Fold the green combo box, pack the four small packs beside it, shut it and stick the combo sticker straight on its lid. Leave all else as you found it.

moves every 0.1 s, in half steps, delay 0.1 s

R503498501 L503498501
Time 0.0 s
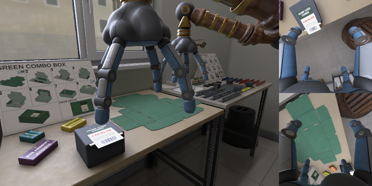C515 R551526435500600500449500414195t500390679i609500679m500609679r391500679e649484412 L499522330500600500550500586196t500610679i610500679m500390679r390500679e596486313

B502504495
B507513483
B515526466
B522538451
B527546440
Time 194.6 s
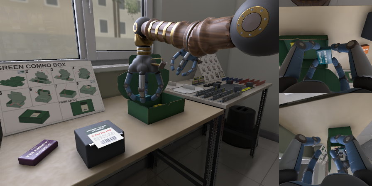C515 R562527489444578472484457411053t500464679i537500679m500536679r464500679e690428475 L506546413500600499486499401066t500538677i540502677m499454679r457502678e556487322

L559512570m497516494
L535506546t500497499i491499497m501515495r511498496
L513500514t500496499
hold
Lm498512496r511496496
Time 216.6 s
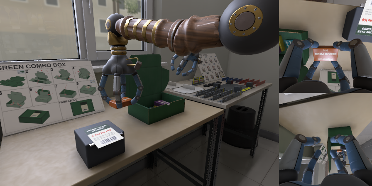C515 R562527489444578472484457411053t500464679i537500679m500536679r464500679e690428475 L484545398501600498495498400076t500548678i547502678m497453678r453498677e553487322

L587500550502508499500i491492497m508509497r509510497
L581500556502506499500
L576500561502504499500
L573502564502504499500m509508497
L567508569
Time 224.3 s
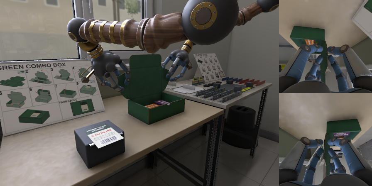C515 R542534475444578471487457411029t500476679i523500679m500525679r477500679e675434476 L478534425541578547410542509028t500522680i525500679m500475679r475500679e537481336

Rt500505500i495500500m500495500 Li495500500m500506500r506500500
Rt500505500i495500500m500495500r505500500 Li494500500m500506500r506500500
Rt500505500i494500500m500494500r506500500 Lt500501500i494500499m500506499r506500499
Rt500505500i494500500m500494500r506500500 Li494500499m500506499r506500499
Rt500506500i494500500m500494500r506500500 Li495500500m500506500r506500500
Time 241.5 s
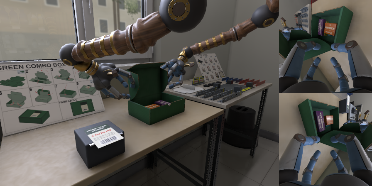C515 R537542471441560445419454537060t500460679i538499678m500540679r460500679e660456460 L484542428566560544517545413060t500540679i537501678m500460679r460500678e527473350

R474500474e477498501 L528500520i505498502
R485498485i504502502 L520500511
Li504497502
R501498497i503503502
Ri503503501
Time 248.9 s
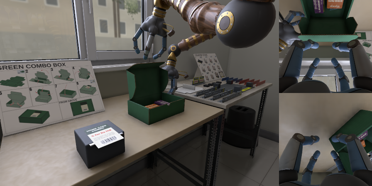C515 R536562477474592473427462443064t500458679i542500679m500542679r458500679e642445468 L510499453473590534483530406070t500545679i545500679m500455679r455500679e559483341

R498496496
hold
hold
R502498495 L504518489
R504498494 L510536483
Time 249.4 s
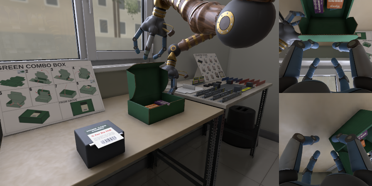C515 R536562477474592473427462443064t500458679i542500679m500541679r458500679e642445468 L510500453473590534483531406070t500545679i545500679m500455679r455500679e559483341

R503498492m500501500 L518536475499500498500
L523528468497500497500
R504498494 L527524462496500495500
R504498494 L527524462494500496500
L525528467493500494500
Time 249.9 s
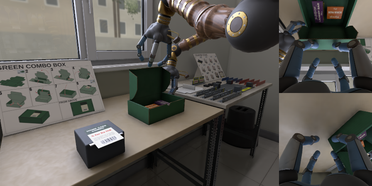C515 R537562476474592473427462443064t500458679i542500679m500542679r458500679e643445468 L515509446475592532484528405070t500544678i545500679m500455679r455500679e560486332

L522534471490500491500t500501501
L520538470490500491500
L520538470492500492500
L521540469493500494500
L521540469494500496500i501500501
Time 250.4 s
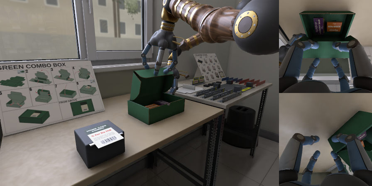C515 R537562476474592473427462443064t500458679i542500679m500542679r458500679e643445468 L522518438481595524485522403071t500545679i544500678m500455679r455500679e561487326

L519546472497500497500
L515544478497500497500
L507528486
L502510495
hold
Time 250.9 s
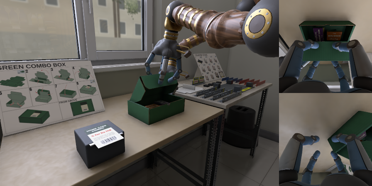C515 R537562475474592473427462443064t500458679i542500679m500542679r458500679e643445468 L526528432483596521486519403071t500545679i545500679m500455679r455500679e561488319

hold
L509520490503500501500i500499500
R502498499 L515540480m501501500
L518548477503500503500
L516548478507500506500i500498500
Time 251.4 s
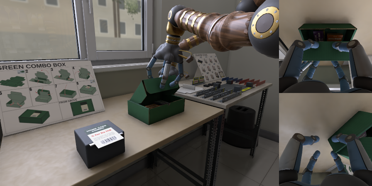C515 R537562476474592473427462443064t500458679i542500679m500542679r458500679e643445468 L528534430483596522486520403071t500545679i546501679m499455679r455500679e562488315

R501498497 L514546481507500506500
L512544482507500506500i499497499
L511540484506500504500t500499499i498497499
L510538483m502501500
L514524477490500491500
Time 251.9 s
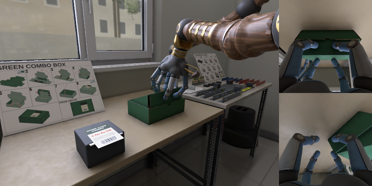C515 R537562476474592473427462443064t500458679i542500679m500542679r458500679e643445468 L531545426478594528485525404071t500545679i546500679m499455679r455500679e562488304

R502492499 L520514472477500482500i497499500r501501501
R508464509e512480519 L518510477468500477500i499501500m502502500
R513434520e529464531 L513516484467500475500i500502500r501501500
R519418518e538460534 L507520491473500479500m500501500
R519414509e539462529 L502520495481500486500m499500500
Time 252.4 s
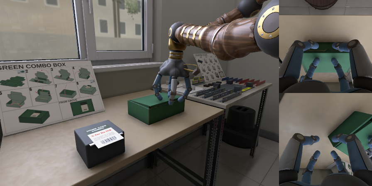C515 R539552479473593473427462443064t500458679i542500679m500542679r458500679e647441472 L536551420495600506487505401069t500545678i544500679m501456679r455500679e562489312

R520412507e538460527 L500512496491500493500m499499500
R519416503e534462522 Lm499499500
R513448499e516478513
Re500494504
hold
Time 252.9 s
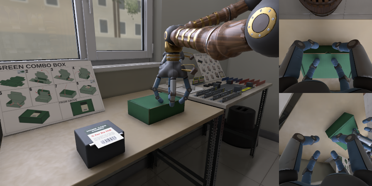C515 R544534480473593473427462443065t500458679i542500679m500542679r458500679e658431479 L536552419500600500487500401070t500545678i544500679m500455679r455500679e561488318

R497500499
hold
hold
R501496493504492498500t500506500i494500500m500495500r505500500 L490474482502492499500t500495500i495500500m499505500r506500500
R502494488507484497500t500512500i488500500m500489500r511500500 L479446466506484499500t500490500i489500500m499511500r511500500
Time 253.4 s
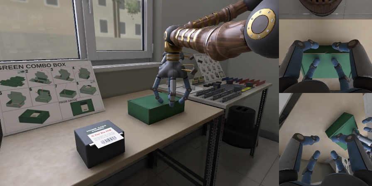C515 R544534480474593473427462443064t500458679i542500679m500542679r458500679e657431479 L536552419500600500488500401070t500544678i544500679m500455679r456500679e561488318

R503494486512480497500t500513500i487500500m500488500r512500500 L464446446510474498500t500489500i488500500m500512500r512500500
R504496483512480497500t500513500i487500500m500488500r512500500 L452460429514466498500t500489500i488500500m500512500r511500500
R504496483509480496500t500506500m500488500r512500500 L445470419514460498500t500498499i496500498m500504498r505500498e501496417
R503494486509480496500t500506500i493500500m500495500r505500500 L443474418516458497500t500493497i489500495m500511495r512500495e502494414
R501496487511480495500i495500499m500494499r506500499 L443478418516458497500t500497500i497500500m500503500r502500500
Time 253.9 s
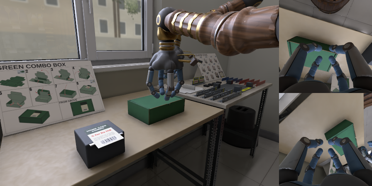C515 R545533477481596477438471427030t500475679i525500680m500525679r475500679e655428480 L524540403500599511518511402042t500531678i530500678m500470678r471500678e562488301

R503498486511480495500t500506498i493500497m500494497r506500497 L442480416515456500500t500496500i495500499m500505499r505500499
R503496486509480496500t500501500i499500500m500498500r502500500 L444484415515456500500t500493497i489500495m500511495r511500495
R503494488509480496500m500500501r500500501 L444488415516458497500t500502501i502500501m500498501r498500501
R505496487509480496500m500501501e477478508 L444490415516458497500t500498499i497500499m500503499r503500499
R505496487509480496500t500499500e476480506 L444492415517456499500t500504503i507500504m500493504r492500504
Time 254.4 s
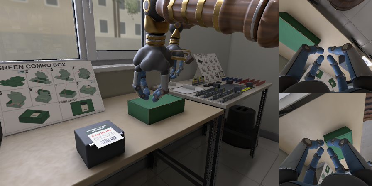C515 R545533474489598483453480414023t500479679i521500679m500522679r478500679e650424482 L508536381495597525555524420029t500526677i523500676m500477676r478500676e567485278

R503496488511480495500 L444492415517456499500t500499500i499500500m500501500r501500500
R503496486511480495500 L444492415517458499500t500495498i493500497m500507497r508500497
R504498485509480496500 L444494415515458500500t500501501i503500502m500497502r496500502
R505496487509480496500 L445494417515456500500i506500503
R505496487509480496500 L445492417517456499500e540486481
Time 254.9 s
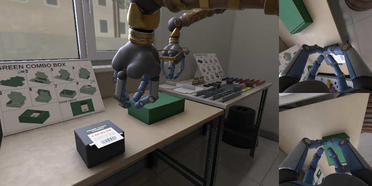C515 R547532471495599491470490405024t500478679i521500679m500521679r478500679e645419484 L492534358483592535582533453029t500525678i523500677m500477677r478500677e580479264

R504496489509480496500 L446492416517458499500
R505496487509480496500 L446492415515458500500
R503496486509482496500 L449492422514458498500
R503498492506490498500 L469496453508474499500
L491500484503492501500
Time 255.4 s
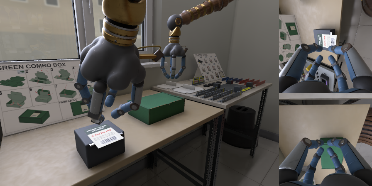C515 R547532468500600499487499401024t500478679i521500679m500521679r478500679e641416484 L477532337471587539594535493035t500527679i527500679m500473679r472500679e590476262

hold
R502498499500500500500
L502498499
R501498497
L511514495507500506500
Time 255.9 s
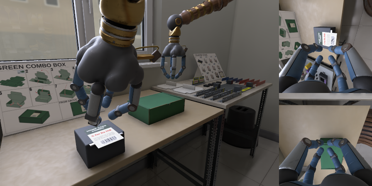C515 R548532469500600499487499401024t500478679i521500679m500521679r478500679e640416484 L476532337470587539593535494035t500527679i527500679m500473679r472500679e591475262

L529542487520500515500
L543560479529502522500e586454472
L543566479532502523500e573458477
L535566485530500524500e533462460
L518562492527498521500
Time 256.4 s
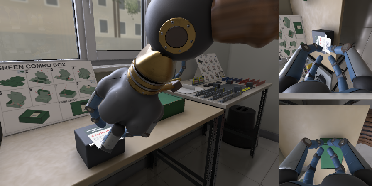C515 R548531469500600499487499401024t500478679i521500679m500521679r478500679e640416484 L484544334458571556587549502035t500527679i528500679m500473679r472500679e605467256

L503554501521498517500
L491538510513500510500
L485522520507500506500
L481508526
L481500526
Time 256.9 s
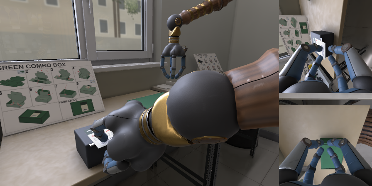C515 R547532469500600499487499401024t500478679i521500679m500521679r478500679e640416484 L482555337450558565581558511036t500527679i528500679m500473679r472500679e599465248

L486498519
hold
hold
Lt500499500m500501500r501500500
Lt500495500i495500500m500505500r505500500
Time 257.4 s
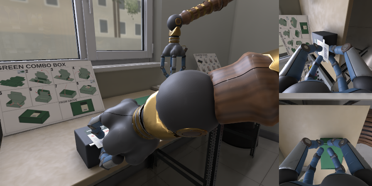C515 R548532469500600499487499401024t500478679i521500679m500521679r478500679e640416484 L480555341450558565581558511035t500527679i528500679m500473679r472500679e598468251

hold
Lt500495500i495500500m500505500r506500500
Lt500495500i495500500m500505500r506500500
Lt500495500i495500500m500505500r506500500
Lt500495500i495500500m500506500r506500500
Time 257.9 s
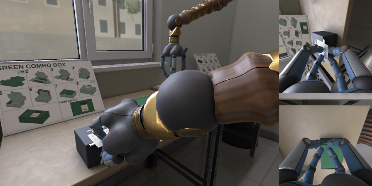C515 R548532469500600499487499401024t500478679i521500679m500521679r478500679e640416484 L480555341450558565581558510021t500520679i521500679m500479679r480500679e598468251

Lt500495500i494500500m500506500r506500500
Lt500495500i494500500m500506500r506500500
Lt500494499i494500499m500501499r507500499
Lt500500499i500500499r507500499
Lr507500499
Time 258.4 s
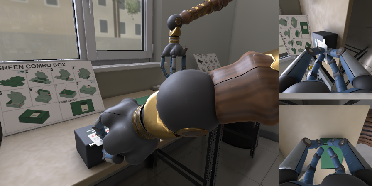C515 R548532469500600499487499401024t500478679i521500679m500521679r478500679e640416484 L480554341450557565581558511010t500513679i516499680m500484680r488500680e598468251

Lt500495498i492501496m499508497r507500496
Lt500488495i483501492m499517492r514499490
Lt500484491i476501486m499524486r521499484
Lt500485491i477502486m498523486r522500485
hold
